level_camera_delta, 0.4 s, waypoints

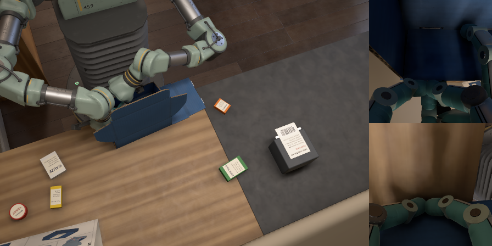R -194 1168 465, -2 100 5, 13 -4 99, 7, tips 0 -13 145, 7 -2 142, -12 7 145. L -208 1101 512, -65 65 -39, 72 37 -59, 0, tips 0 1 144, 3 -8 146, -6 -6 147. Base. Camera 2024, 6 92 39, 100 -6 0

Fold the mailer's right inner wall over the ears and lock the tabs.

R499504497500500501503t500498501i501507503m500500500 L499515503503500499550t500473479i465526461m537523460 B500500500
